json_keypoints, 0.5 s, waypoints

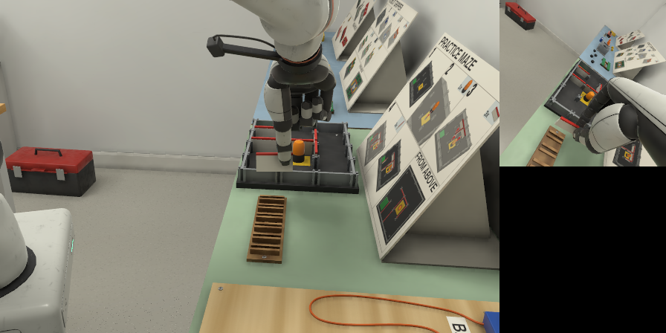R 558 73 100, 2 -1 -100, 35 94 0, 0, tips 22 57 176, 24 78 178, 9 62 94, -14 58 84, -30 58 76. Camera 297 -704 442, 23 88 -41, 97 -24 1
{"arm": {"points": [555.1, 73.2, 220.5, 554.5, 63.2, 100.5, 561.5, 81.9, 100.5], "thumb": [21.7, 57.4, 175.9], "index": [24.0, 77.6, 177.7], "middle": [9.3, 62.0, 94.4], "ring": [-13.7, 57.7, 83.8], "little": [-30.2, 57.7, 75.7]}}

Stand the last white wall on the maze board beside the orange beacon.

{"arm": {"points": [607.0, 157.5, 228.1, 617.1, 148.8, 108.4, 624.8, 167.3, 109.4], "thumb": [23.6, 74.7, 169.2], "index": [25.9, 61.6, 171.3], "middle": [9.4, 63.0, 89.0], "ring": [-14.8, 60.3, 79.6], "little": [-30.2, 58.7, 72.7]}}
